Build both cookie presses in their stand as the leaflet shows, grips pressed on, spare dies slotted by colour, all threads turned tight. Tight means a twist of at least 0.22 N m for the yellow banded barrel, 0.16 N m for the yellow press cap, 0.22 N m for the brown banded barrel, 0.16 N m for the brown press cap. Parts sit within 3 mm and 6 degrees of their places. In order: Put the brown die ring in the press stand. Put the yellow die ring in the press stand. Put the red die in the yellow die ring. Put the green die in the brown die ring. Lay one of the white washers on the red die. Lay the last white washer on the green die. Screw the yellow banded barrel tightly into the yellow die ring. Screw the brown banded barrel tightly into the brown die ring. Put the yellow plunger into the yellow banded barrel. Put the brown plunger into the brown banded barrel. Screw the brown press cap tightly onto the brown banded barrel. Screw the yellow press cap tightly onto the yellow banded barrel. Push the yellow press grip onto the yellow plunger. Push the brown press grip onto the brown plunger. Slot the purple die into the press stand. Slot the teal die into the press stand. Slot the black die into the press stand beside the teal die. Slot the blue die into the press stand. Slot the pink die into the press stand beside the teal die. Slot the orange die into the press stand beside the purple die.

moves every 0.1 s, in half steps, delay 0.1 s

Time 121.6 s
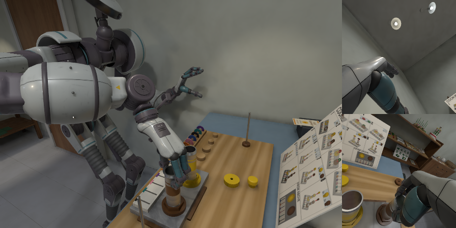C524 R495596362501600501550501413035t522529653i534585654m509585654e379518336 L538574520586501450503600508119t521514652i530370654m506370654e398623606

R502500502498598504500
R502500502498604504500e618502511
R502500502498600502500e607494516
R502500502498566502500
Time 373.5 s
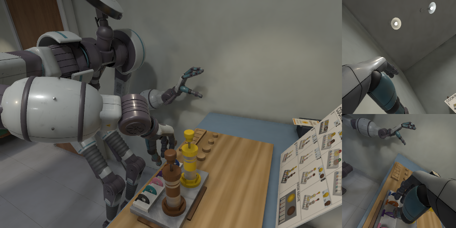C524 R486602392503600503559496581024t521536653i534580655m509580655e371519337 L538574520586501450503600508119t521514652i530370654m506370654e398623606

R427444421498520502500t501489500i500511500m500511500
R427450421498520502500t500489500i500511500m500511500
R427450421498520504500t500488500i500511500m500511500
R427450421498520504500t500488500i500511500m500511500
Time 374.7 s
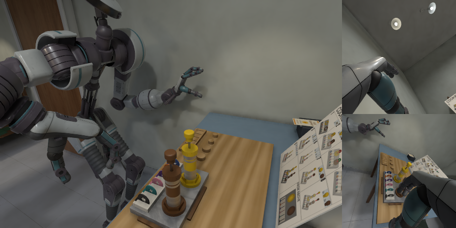C524 R444575348501600500585499552080t521508653i534608655m509608655e317534358 L538574520586501450503600508119t521514652i530370654m506370654e398622606

hold
hold
hold
hold
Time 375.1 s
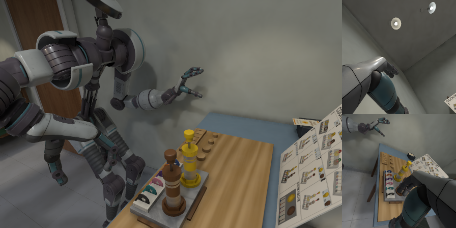C524 R444576347500600501586500552080t521508653i534608655m509608655e317534358 L538574520586501450503600508119t521514652i530370654m506370654e398623606

hold
hold
hold
hold
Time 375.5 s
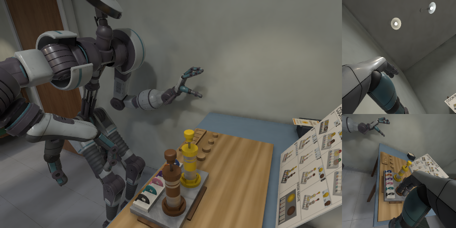C524 R444576347500600501586500552080t521508653i534608655m509608655e317534358 L538574520586501450503600508119t521514652i530370654m506370654e398623606

hold
hold
hold
hold
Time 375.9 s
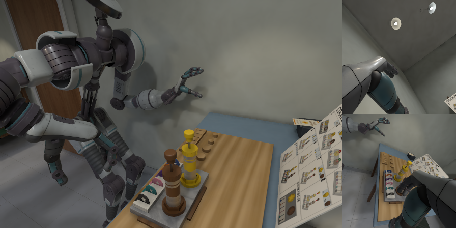C524 R444576347500600501586500552080t521508653i534608655m509608655e317534358 L538574520586501450503600508119t521514652i530370654m506370654e398623606

done
